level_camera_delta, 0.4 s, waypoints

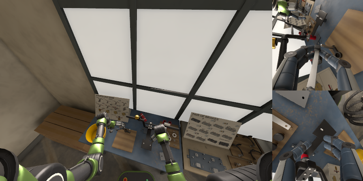R 168 901 291, -28 95 -9, -81 -29 -50, 32, tips 0 -25 145, 12 24 147, -12 24 147. L -131 880 389, 86 51 1, -49 84 -24, 10, tips 0 13 144, 12 -15 146, -12 -13 146. Base. Camera 1820, 0 69 72, 100 0 0

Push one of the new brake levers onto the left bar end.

R500500500500500500501t500500500i500500500m500501500 L492429545526508441490t500480490i500519492m500521490 B500500500
